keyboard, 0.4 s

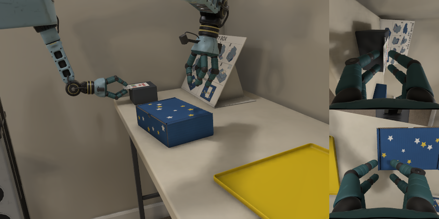R 87 211 932, -26 96 -13, -44 0 90, 25, tips 18 -21 131, 19 21 131, -19 21 131, -19 -21 131. L -213 314 1382, 95 14 27, 14 -99 4, 17, tips 18 16 131, 19 -17 131, -19 -16 131, -19 16 131. Base. Camera 389, -3 30 95, 100 9 0

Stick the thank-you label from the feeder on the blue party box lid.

R> z5 L> d2 w1 x15 thumb 0 -6 0 index 0 5 0 middle 0 6 0 ring 0 -4 0
